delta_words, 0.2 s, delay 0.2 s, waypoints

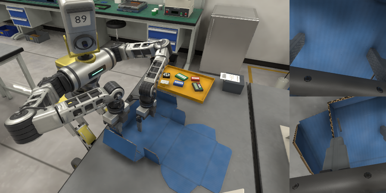R -108 607 510, 1 100 -1, 56 1 83, 0. L 13 687 631, 1 100 0, 55 0 83, 110. Base. Camera 702, 0 64 77, 100 -1 0

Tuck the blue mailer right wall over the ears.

R right 37 up 30 near 22 tipnear 2 tipright 3 open 1 L left 1 down 11 away 1 tipleft 1 B499500500
